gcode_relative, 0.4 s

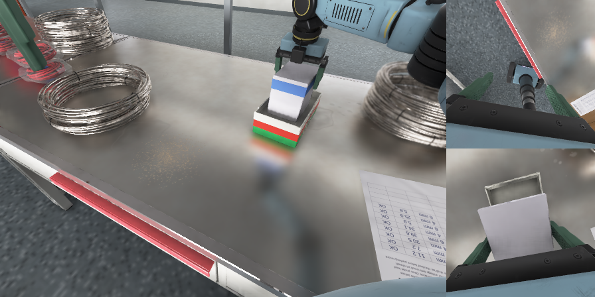R 600 -421 164, 11 -13 -99, -78 -63 0, 110. L 384 163 368, 0 0 -100, 0 -100 0, 110. Camera 99 -25 456, 68 -22 -70, -31 -95 0

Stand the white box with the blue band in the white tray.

T1 G91 G1 X-2.0 Y-2.1 Z58.2
